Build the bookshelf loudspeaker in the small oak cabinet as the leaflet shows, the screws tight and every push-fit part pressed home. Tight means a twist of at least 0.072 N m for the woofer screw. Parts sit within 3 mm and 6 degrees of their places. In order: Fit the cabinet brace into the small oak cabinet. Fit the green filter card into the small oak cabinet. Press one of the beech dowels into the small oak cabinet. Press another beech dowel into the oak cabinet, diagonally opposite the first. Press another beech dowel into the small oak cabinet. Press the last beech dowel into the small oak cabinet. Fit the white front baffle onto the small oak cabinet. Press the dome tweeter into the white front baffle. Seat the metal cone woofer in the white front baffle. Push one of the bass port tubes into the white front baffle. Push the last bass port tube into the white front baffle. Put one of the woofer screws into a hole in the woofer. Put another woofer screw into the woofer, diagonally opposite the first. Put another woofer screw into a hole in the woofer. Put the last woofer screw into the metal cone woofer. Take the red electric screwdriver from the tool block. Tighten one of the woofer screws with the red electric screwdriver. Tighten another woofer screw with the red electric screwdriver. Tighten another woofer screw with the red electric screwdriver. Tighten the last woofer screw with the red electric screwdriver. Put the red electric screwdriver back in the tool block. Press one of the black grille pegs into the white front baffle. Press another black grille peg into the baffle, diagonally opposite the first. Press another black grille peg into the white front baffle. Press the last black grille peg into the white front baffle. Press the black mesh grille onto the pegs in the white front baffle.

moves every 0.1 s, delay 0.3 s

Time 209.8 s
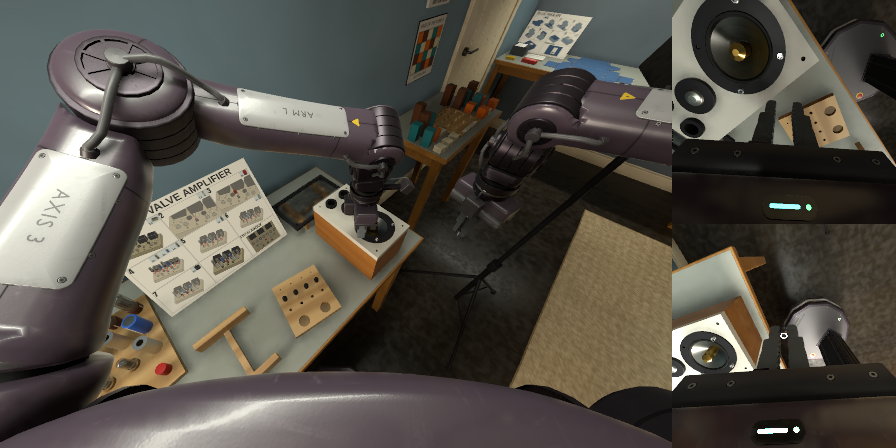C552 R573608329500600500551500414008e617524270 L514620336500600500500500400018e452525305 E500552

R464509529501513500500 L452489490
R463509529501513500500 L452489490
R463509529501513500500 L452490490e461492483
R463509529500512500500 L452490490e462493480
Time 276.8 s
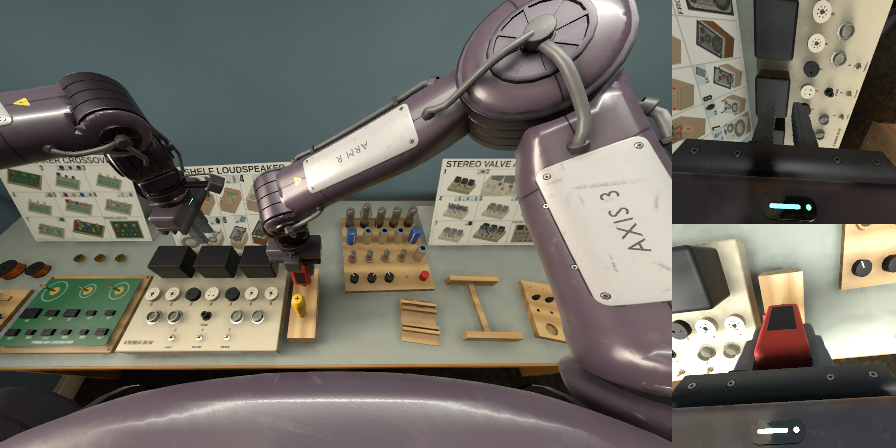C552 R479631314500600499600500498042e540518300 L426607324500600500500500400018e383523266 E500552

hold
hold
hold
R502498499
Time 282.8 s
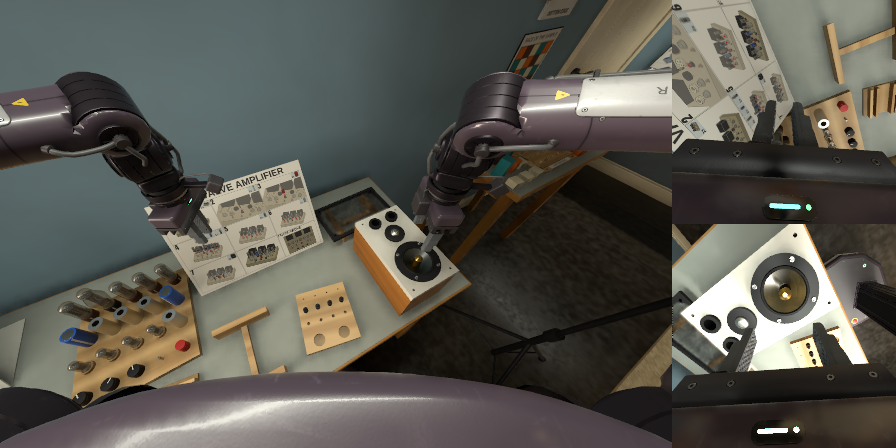C552 R550606324499600500500500400066e605513278 L425607324500600500500500400018e382523266 E500552

hold
hold
hold
hold
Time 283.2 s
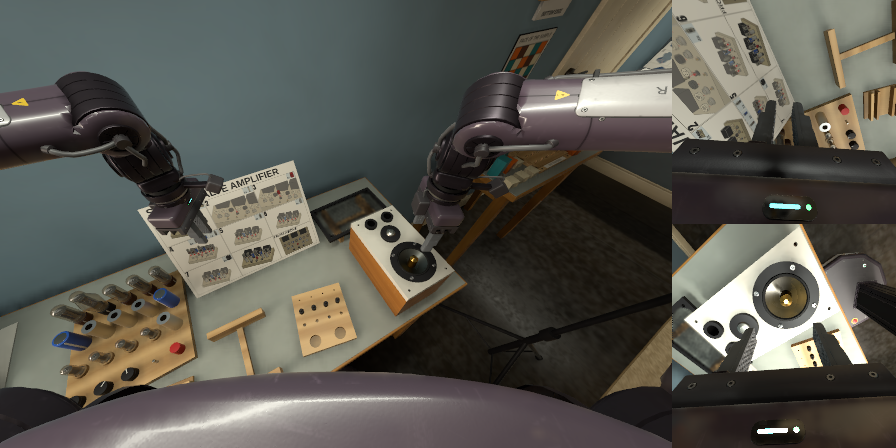C552 R550606324500600500500500400066e605513279 L425607324500600500500500400018e382523266 E500552

hold
hold
L507503495500499500500
L517507491500497500503
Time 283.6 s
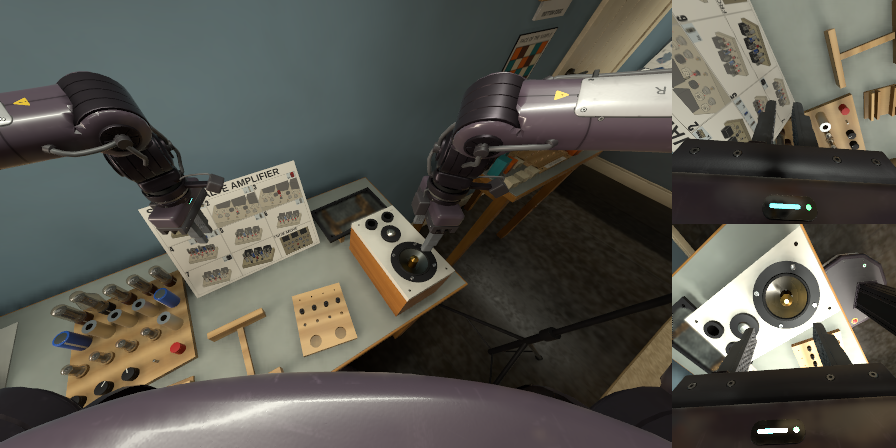C552 R550606325500600500500500400066e605513279 L425607324500600500500500400018e382523266 E500552

L528511486500495500500
L536515482500494500500
L541518479500494500500
L543519478501493500500e518496524
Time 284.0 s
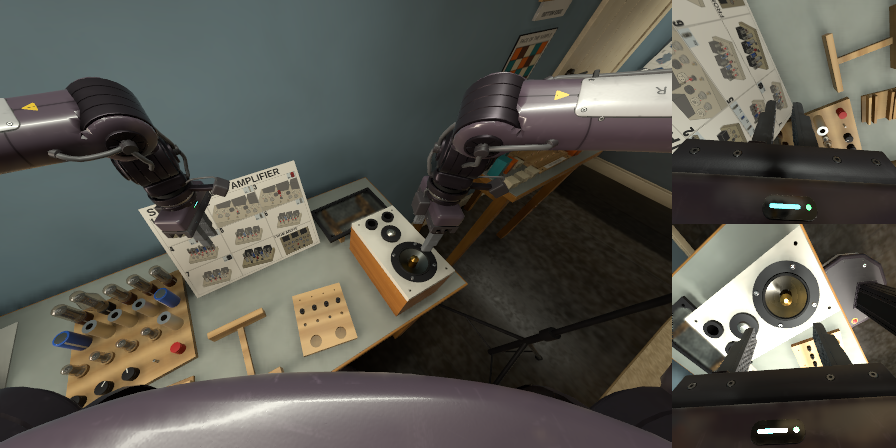C552 R551606325500600500500500400066e605513279 L429609322500600499502499400018e383523267 E500552

L543519478500492500500
L543519478500493500503
L543519478500493499500
L542520479500493499500e532503531
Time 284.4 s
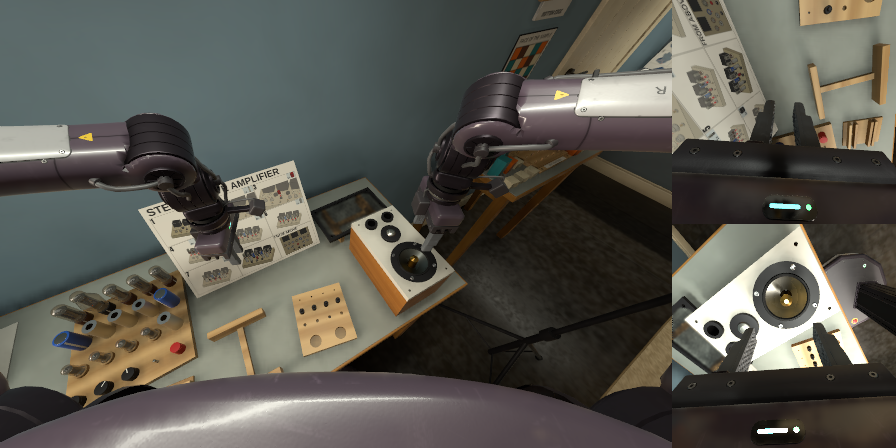C552 R550606325500600500500500400066e605513279 L446617314500600500512500401021e388522275 E500552

L538524480500493500500
L533529483500494500500
L524535487500496499500
L515540491500497499500
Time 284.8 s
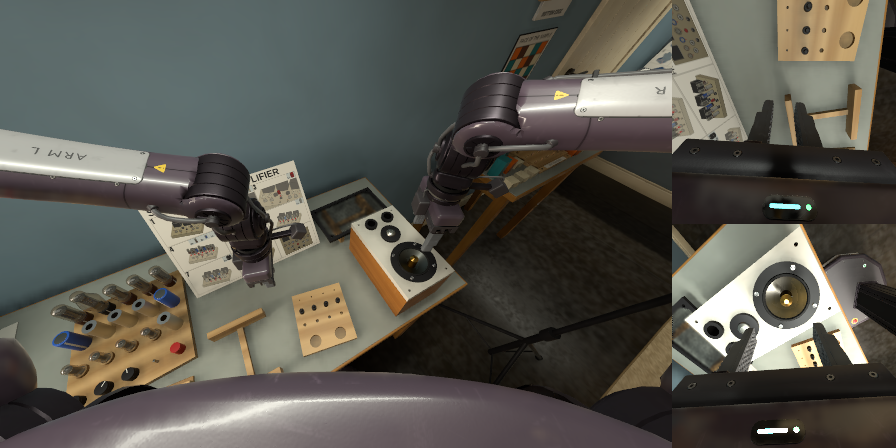C552 R550606325500600500500500400066e605513279 L465626305500600500523500403024e401523289 E500552

L507541495e519526516
L502539498
L499531499
L499521498e500520503
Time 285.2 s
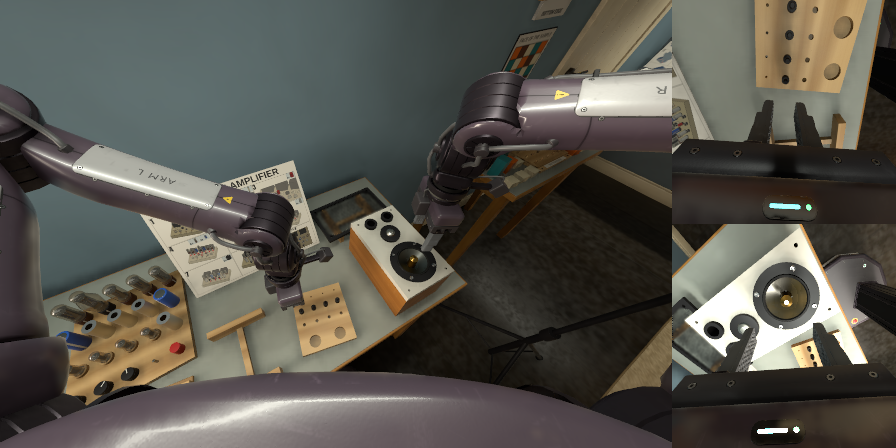C552 R550606325500600500500500400066e605513279 L476643299499600499530499405024e416534302 E500552

L499510499501500500500e498513501
hold
hold
hold
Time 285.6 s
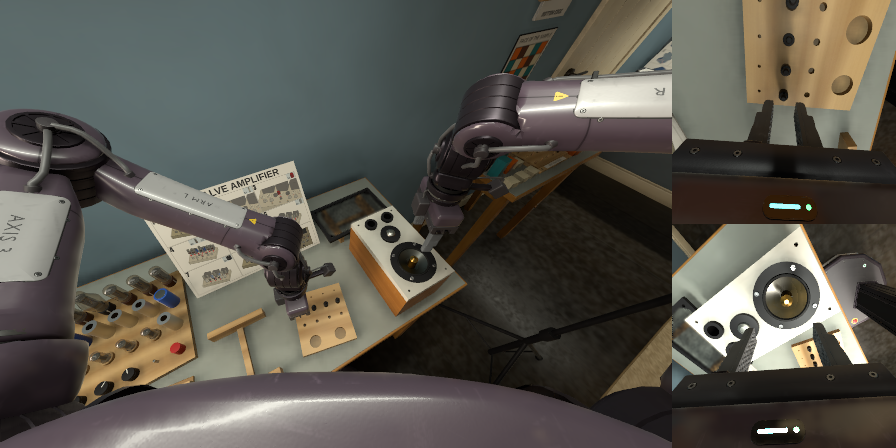C552 R550607324500600500500500400066e605513279 L477655299500600499530499405024e417542304 E500552

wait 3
L499499499
hold
hold
L499508499
L499516499e499517501
L499518499e496524500
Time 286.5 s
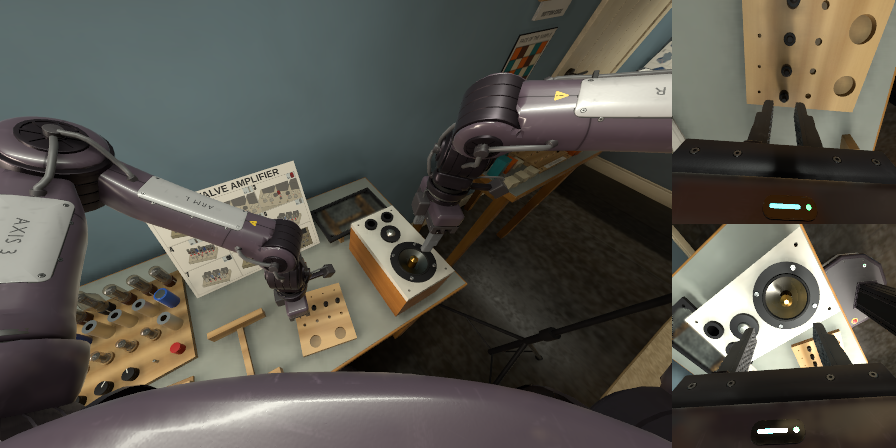C552 R550606325500600500500500400066e605513279 L476656299500600500530500405024e417543304 E500552

L499516500
L500513499
L500511498
L500506499
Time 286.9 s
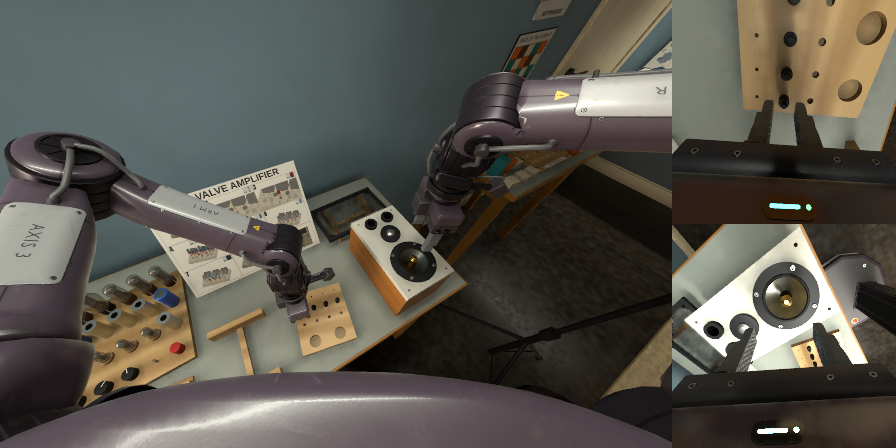C552 R550606325500600500500500400066e605513279 L476661299499600500530500405024e416549304 E500552

hold
hold
L499499499500500499476
hold
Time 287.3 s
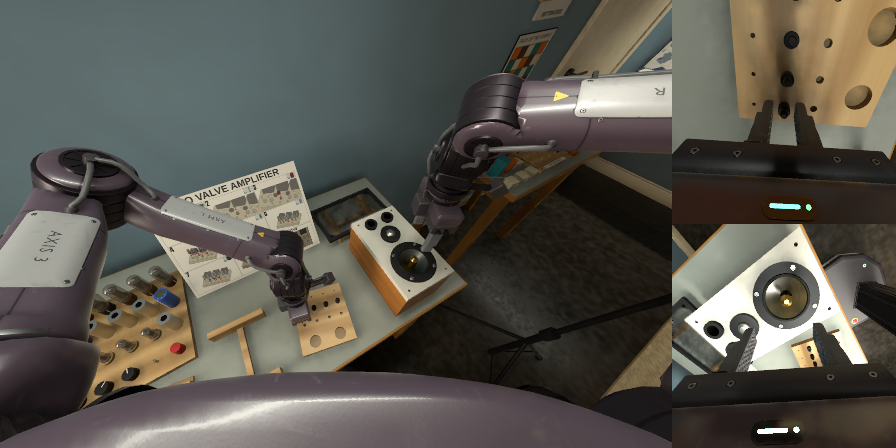C552 R550607324500600500500500400066e605513279 L476666299500600500530500405024e417553305 E500552

hold
hold
L500500499
hold
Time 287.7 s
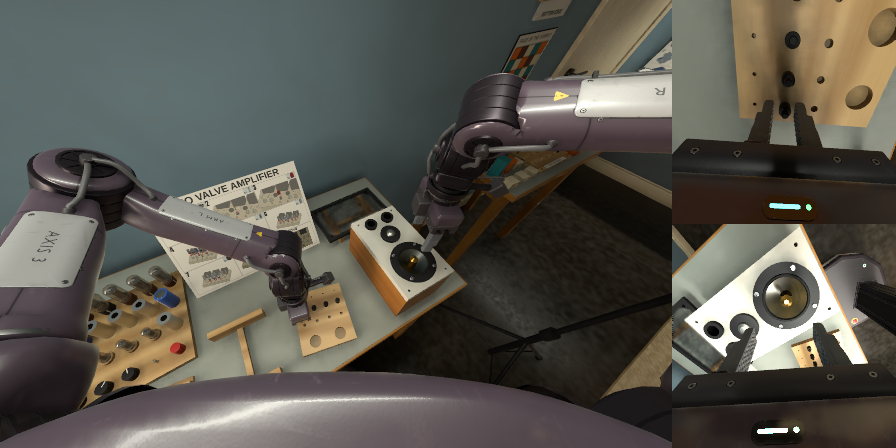C552 R550607325500600500500500400066e605513279 L476666299500600500530500405017e416553304 E500552

L500499499
L500493499
R498500498500500500497 L500485499
R492504496500499500500 L499475499
R484510493500497500500 L499465499
R473517489500495500500 L499457499e495471495
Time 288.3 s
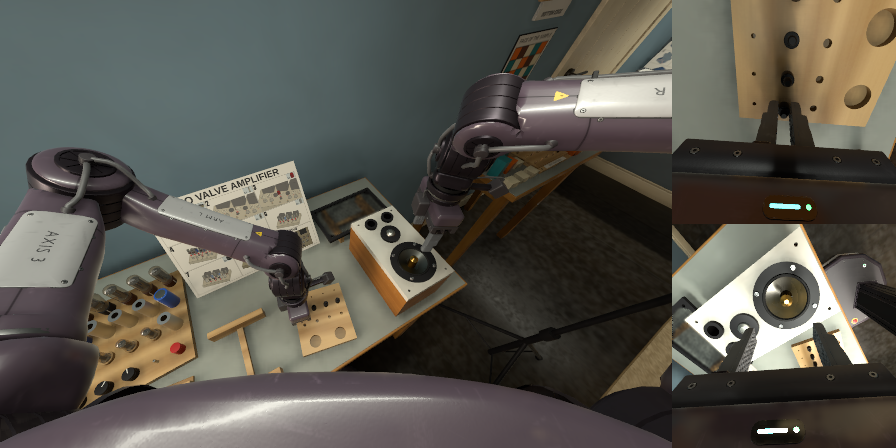C552 R550607325500600500500500400066e605513279 L476665299500600500530500405013e416552304 E500552

R464522486500494500500 L498453500
R460525484501493500485 L495453503
R457527484501492500477 L491454507
R457527483500492500500e463509527 L483459513
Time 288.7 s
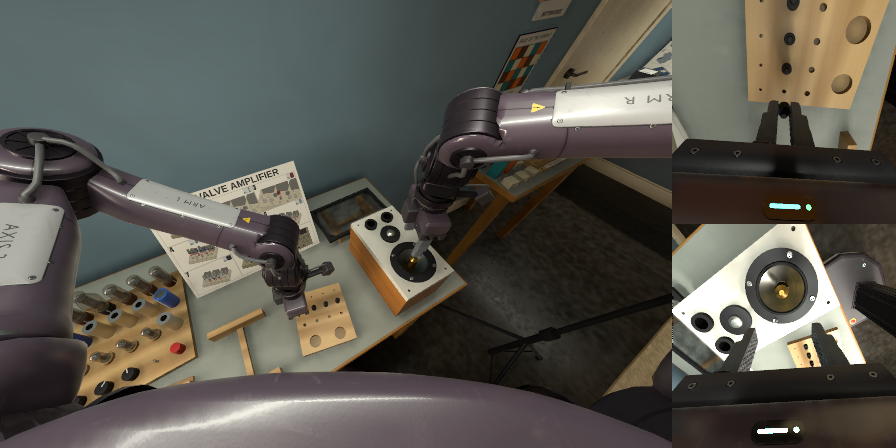C552 R544611322500600499504499400063e601514283 L476651299501600500530500405013e413543302 E500552

R457527483500493501493e460510524 L476464519
R458528484500493501500 L472469524
R460529485500493500495 L470472526
R465532486500493500500 L470473526e487484480
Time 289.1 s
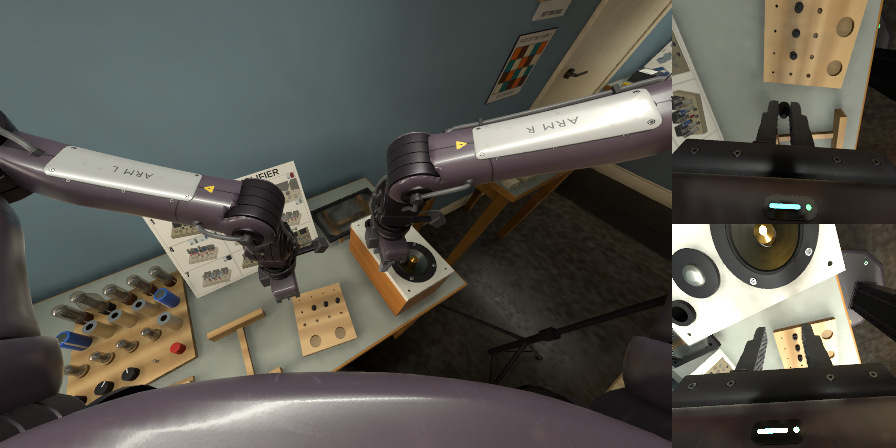C552 R525623315500600500516499401040e587518295 L472631303500600500530500405013e405531296 E500552

R472536488501495501500 L471474526e492479481
R482540492501497501500 L473474525e493485484
R490540495500498501500 L476476521
R496531497 L482482516500500501500
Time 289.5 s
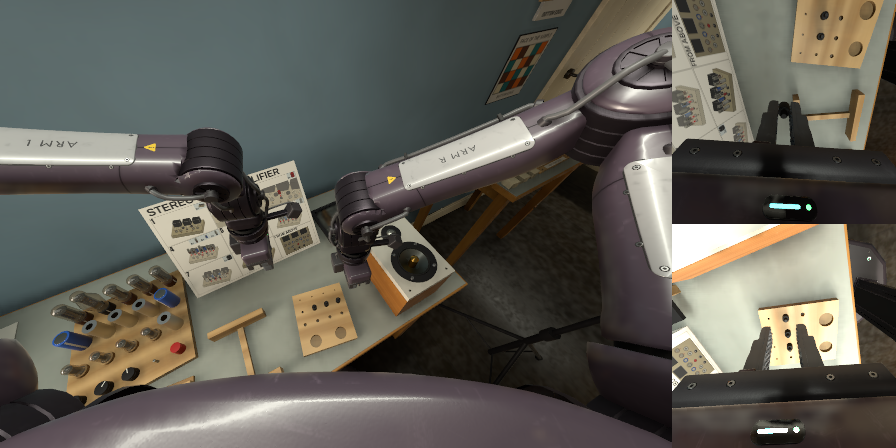C552 R507639309501600499527499404028e566528306 L458616316501600500530500405013e395523283 E500552

R500521498501499500500 L488489511
R501510499 L495494504
R502503499
L501499499
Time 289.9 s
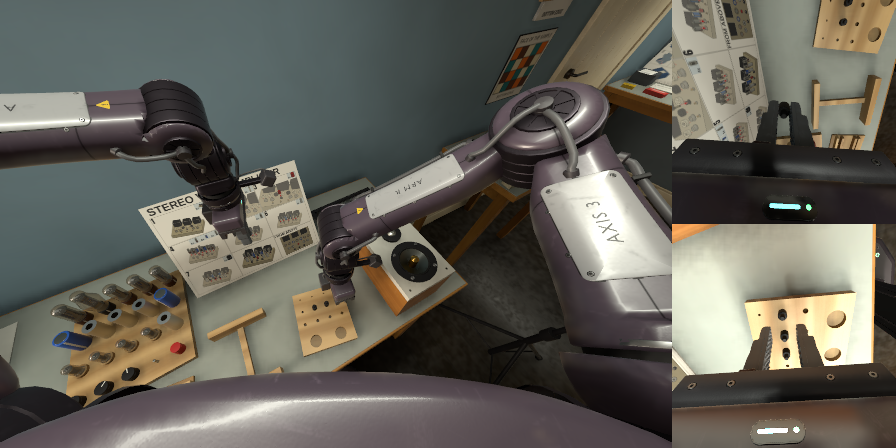C552 R502653307500600499529499404028e561537308 L449608324501600500530499405013e393520279 E500552

hold
R501500500
R501507500
R501514500
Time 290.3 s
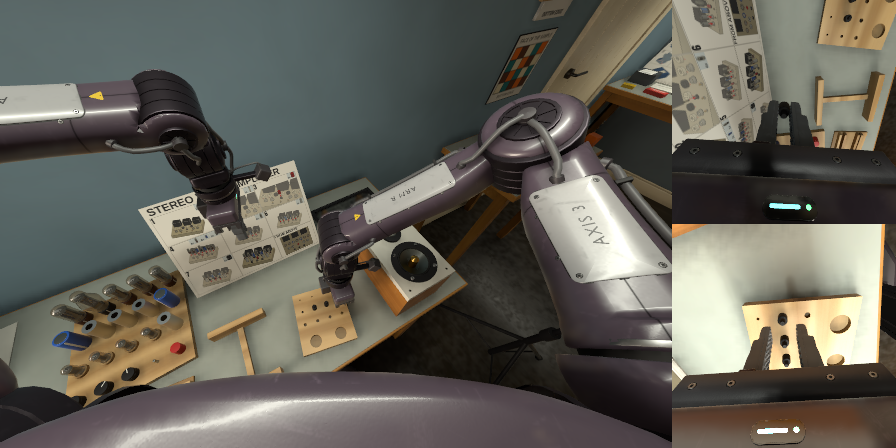C552 R502656307500600500530500405028e559539309 L447607325500600500530500405013e392520279 E500552

R501516499
R501515499500501501500
R501513499e501517501
R501511500500500500500e502516501
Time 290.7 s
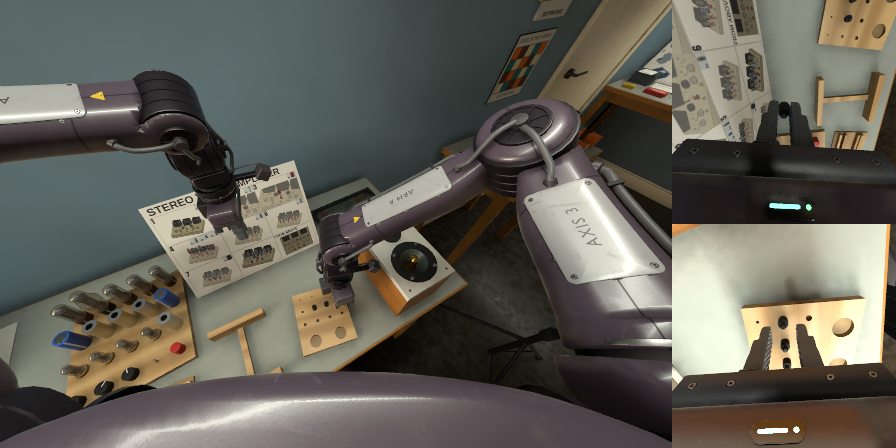C552 R502659307500600500530500405028e559541309 L447607325500600500530500405013e392520279 E500552

R501506499e502509501
hold
hold
R501500499500500500472
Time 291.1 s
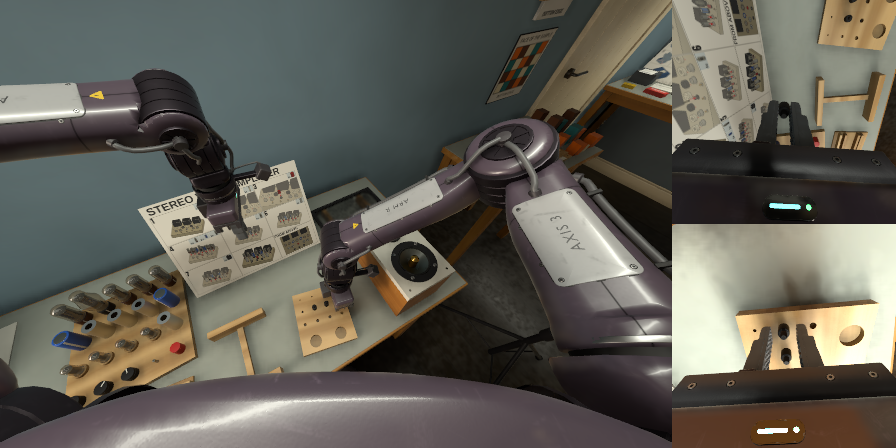C552 R502665307500600500529500404028e559547310 L447607325500600500530500405013e392520279 E500552

hold
R501499499
hold
hold
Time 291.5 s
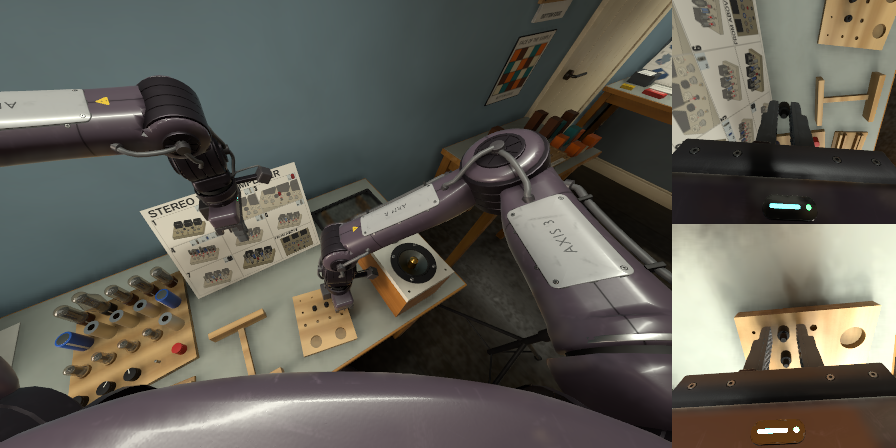C552 R503667307500600500529500404028e559550310 L447608325500600500530500405013e392521279 E500552

hold
R501498499
R501492499
R501484499
R501472499
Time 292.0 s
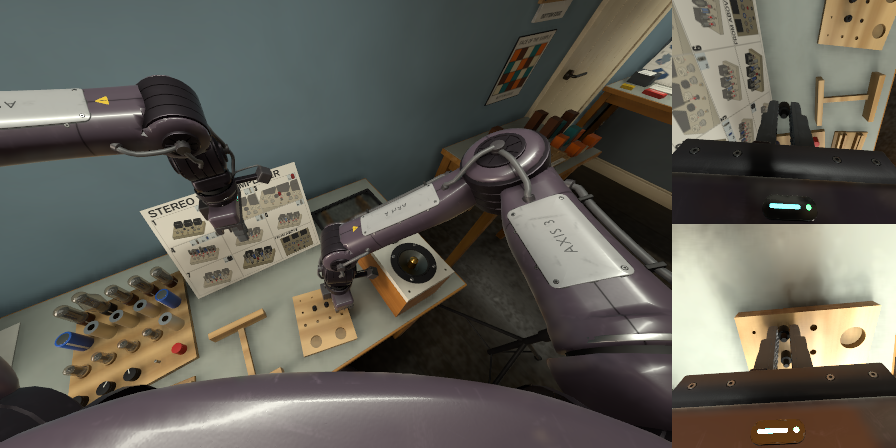C552 R503667307500600500529500404013e559550310 L447608325500600500530500405013e392521279 E500552

R501460499 L503499499
R501453499e509468494 L509501501500501500500
R503450500 L517503505500502500500
R512451502 L529504510500504500500
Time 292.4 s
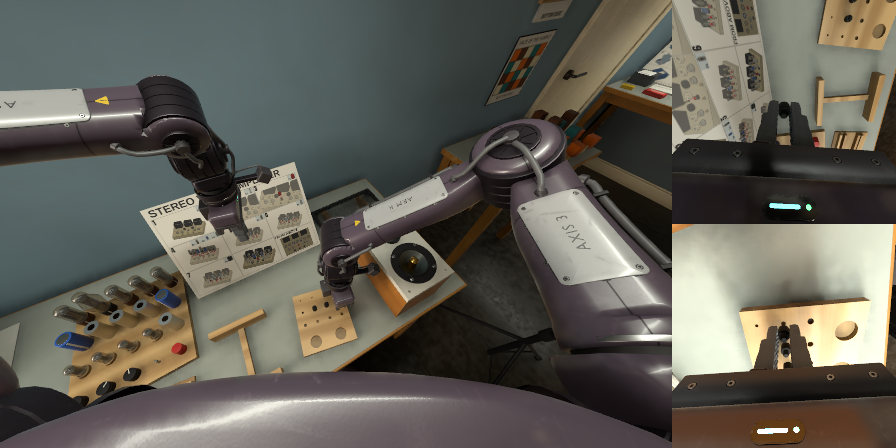C552 R503658307500600500529500404013e563542309 L447608325500600500530500405013e392521279 E500552

R523455505 L539506515501505500500
R535466508 L546509517500505500500e539497530
R544476510 L547508517500505500500
R548481511 L547508517501505500500
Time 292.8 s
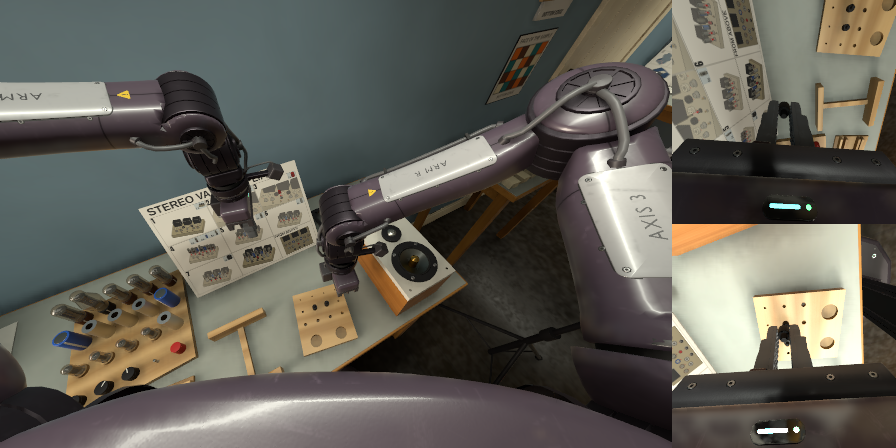C552 R505638308500600500530500404013e569530306 L454608328500600499527499404013e398520284 E500552

R548482511e540489476 L546509517501506500500
R548482511 L546508517501506500500
R547482511 L545508517501505499500
R547482511 L545508517500505499500e549508513
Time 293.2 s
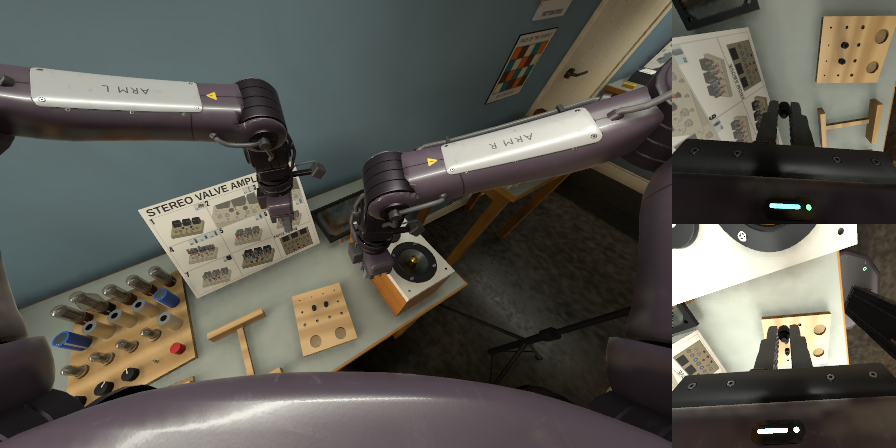C552 R521626312499600500530500404013e586523298 L473612336500600499519499402013e415520296 E500552

R547483511 L545509517500506500500
R547482511 L545509517501506500500
R546482512e520499475 L544509516501505499500
R544483511e516499478 L538514515501504499500
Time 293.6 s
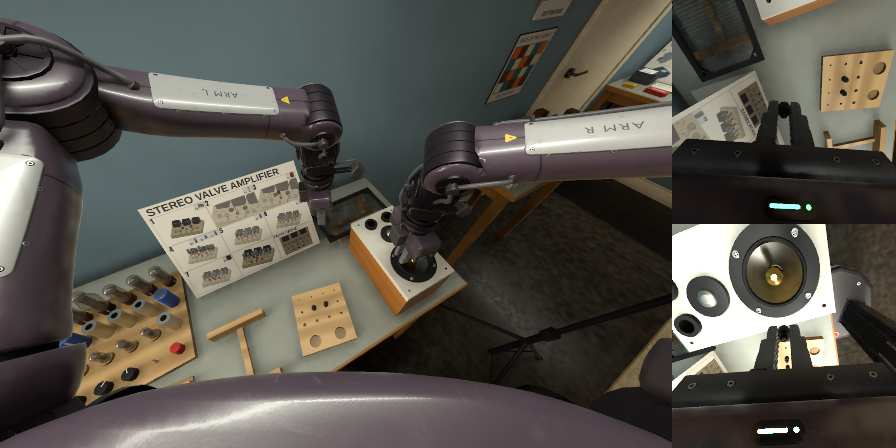C552 R543618318499600500530500404013e603520285 L494616344500600499511499401013e436523304 E500552

R539484510e513501483 L529519512501504500500
R529488507e508501489 L517520506
R519492504 L505517502
R508495502 L498509500
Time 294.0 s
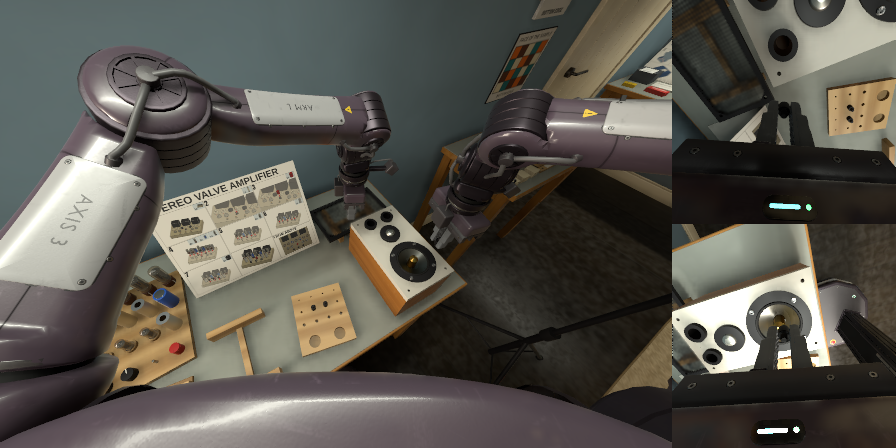C552 R563610323499600500530500404013e613520273 L513621352500600499503499400013e457529305 E500552

L497502499
hold
hold
hold
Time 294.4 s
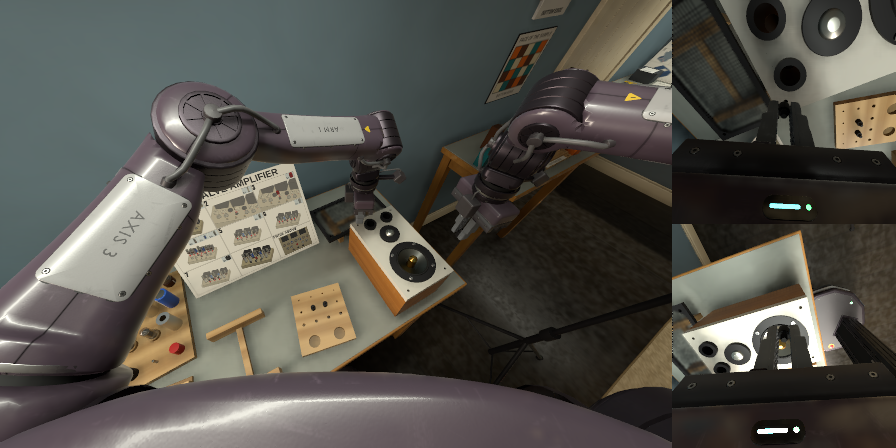C552 R573607326500600499530500404013e616521268 L518629354500600500501500400013e464535305 E500552

L499499498
L498499497
R497499499
hold
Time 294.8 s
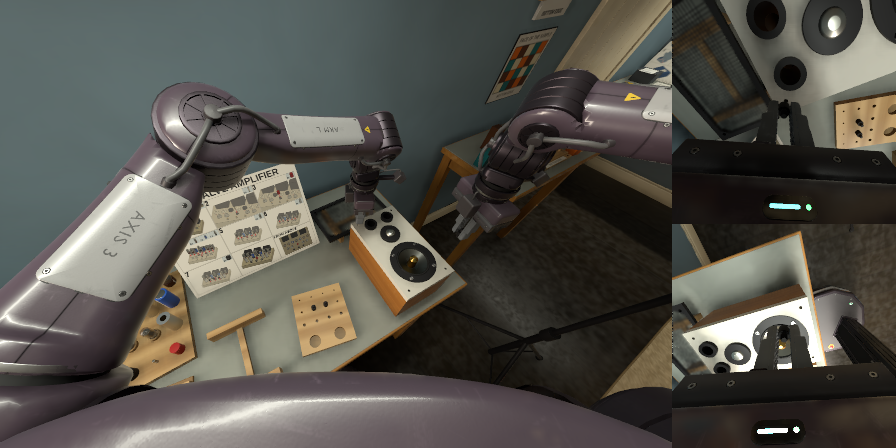C552 R573607326500600500530500404013e616521268 L518629354500600500501500400013e464535305 E500552

L498499498
hold
hold
L499502498
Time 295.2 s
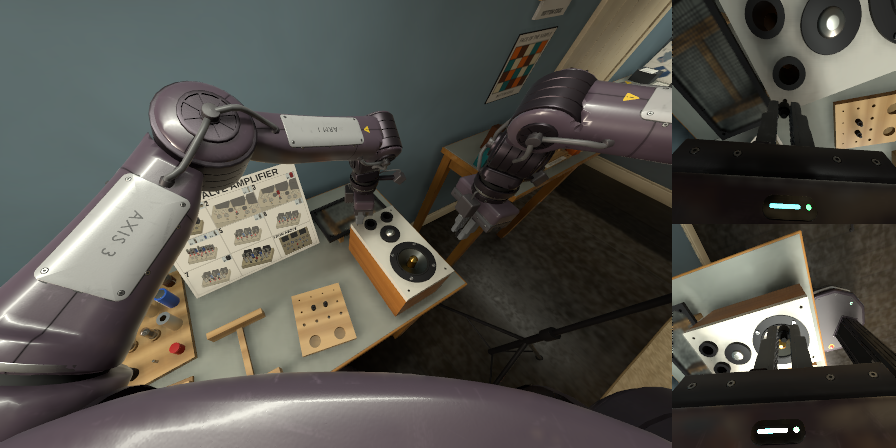C552 R572607326500600500530500404013e616520269 L518629354500600500501500400013e464535305 E500552

L498504497
L498505497
L499505498
L499505498
L499505498
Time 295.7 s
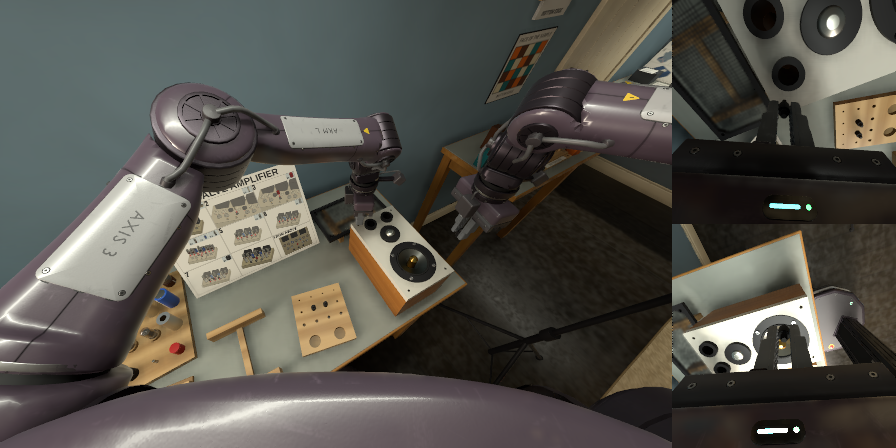C552 R572607326500600500530500404013e616521269 L517630354500600500501500400013e464535305 E500552

L499507498
L499509498
L499511498
L499512498
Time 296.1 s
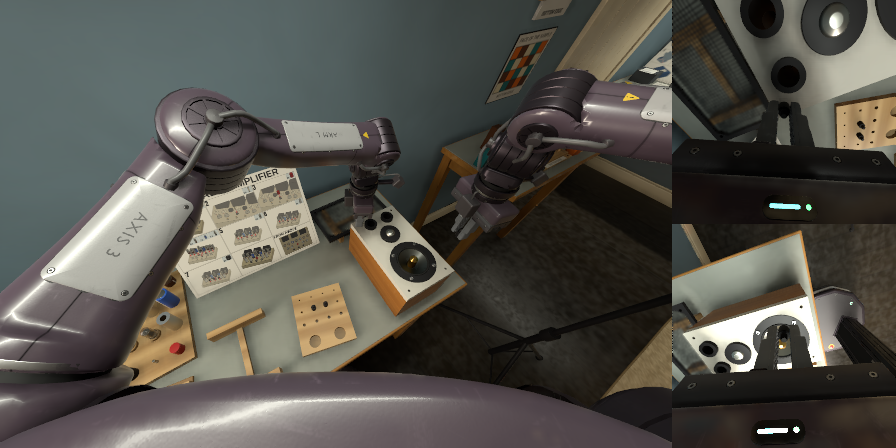C552 R572607326500600500530500404013e616521269 L517632354500600500501500400013e464537306 E500552

L499509498
hold
L499509498
hold
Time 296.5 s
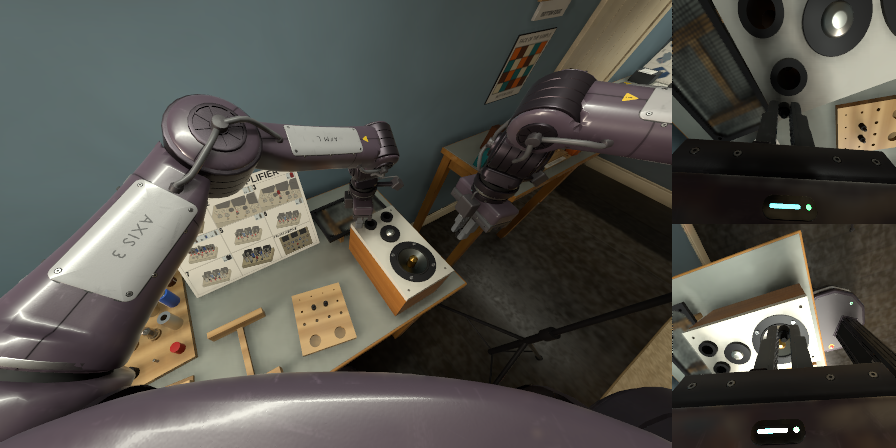C552 R573607326500600500530500404013e616521270 L518634354500600500501500400013e465538306 E500552

L499508498
L499504498
L499499498
L499498498
hold
R499498497
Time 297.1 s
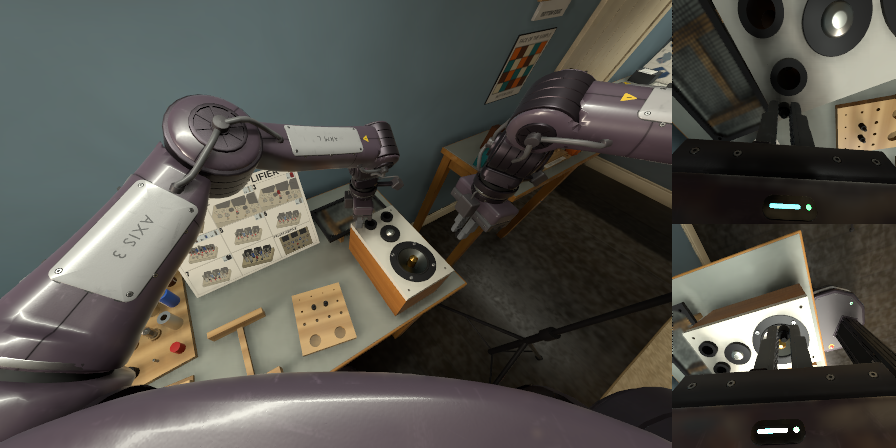C552 R573607326500600500530500404013e616521269 L518634354500600500501500400013e465538306 E500552

hold
L499498498500501499510
hold
L499498498500500500500
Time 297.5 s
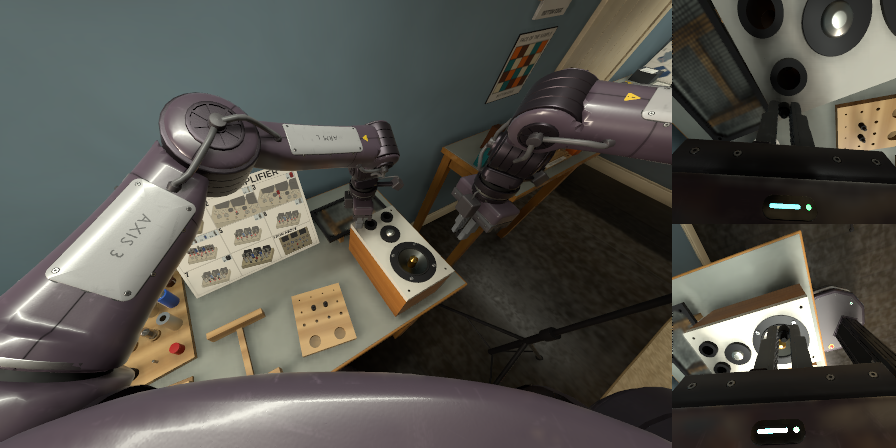C552 R573607326500600500530500404013e616521268 L517634354500600500501500400013e464538306 E500552

hold
hold
hold
L498498499
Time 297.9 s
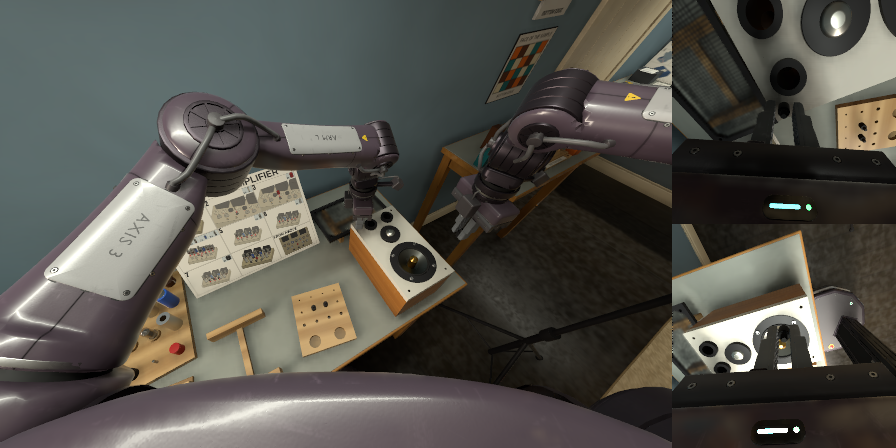C552 R573607326500600500530500404013e616521268 L518633353500600500500500400023e464537306 E500552

L498492498
L498483498
L494473496
L486467493e487476497
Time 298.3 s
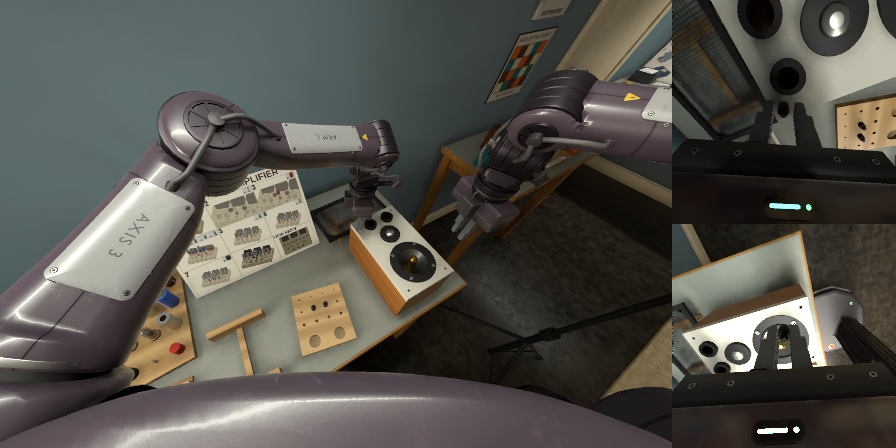C552 R572607326500600500530500404013e616521268 L517633354500600500500500400023e464537306 E500552

L471473487
L457484482
L452489479
L451490479
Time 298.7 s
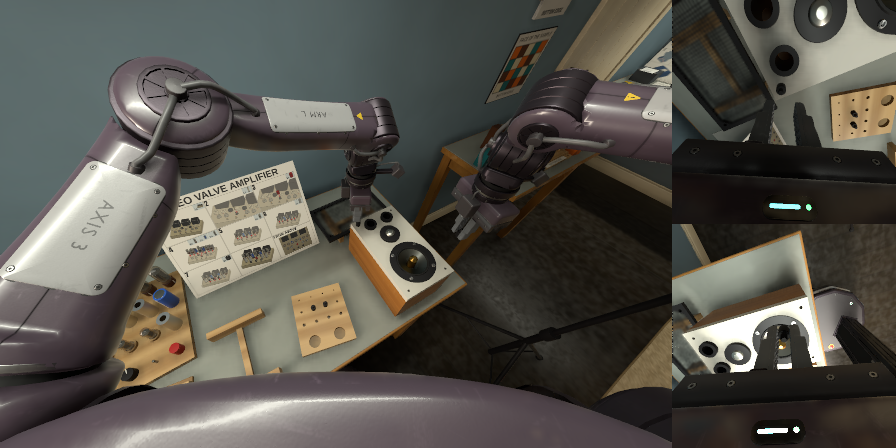C552 R572607326500600499530500404013e616521268 L513621352500600500500500400023e459530305 E500552

L453490479
R500500498 L454489478e456489487
R500505495500503500500 L453489479e457489483
R500511492500507500500 L452490479e458492481
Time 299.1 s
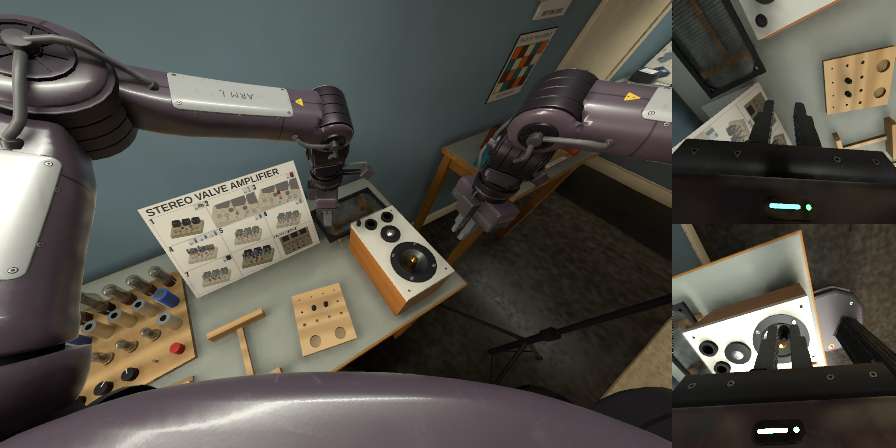C552 R573607326500600499530500404013e617520268 L493616343500600500500500400023e437522304 E500552

R500518487501512500500 L452490479e459495478
R500525484500515500500 L452490479e460498476
R500531484500515500500 L454490480e463499474
R499534486500513500500 L459491482
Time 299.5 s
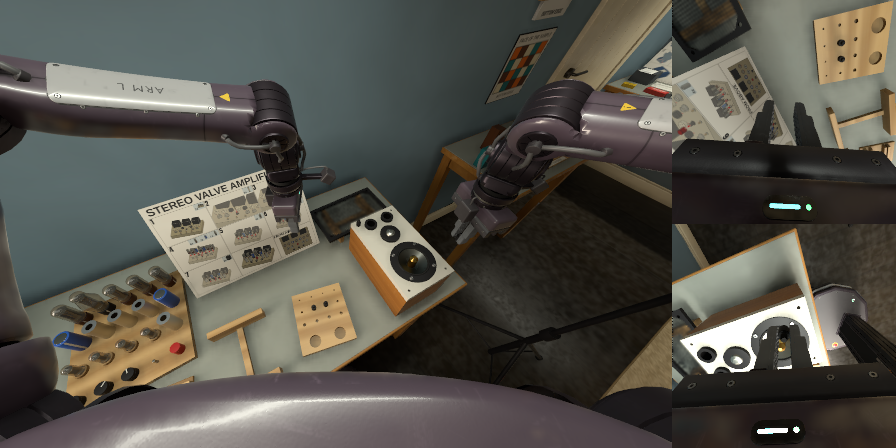C552 R573610324500600500522500403013e617522268 L473612335500600500500500400023e416518296 E500552

R499529491500508500500 L469493486
R500521496e501513506 L480495491
R501511499e501510504 L490498495
R501503499
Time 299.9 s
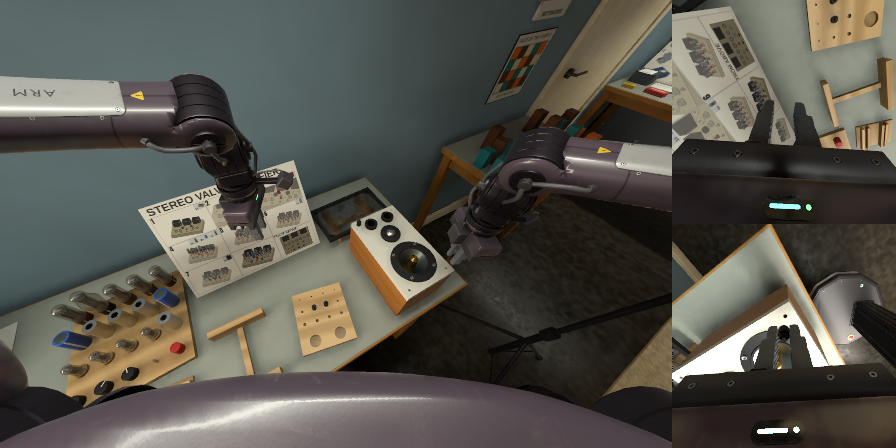C552 R573624318500600499502499400013e621528268 L455607327500600500500500400023e399517284 E500552

L500499499
hold
hold
hold
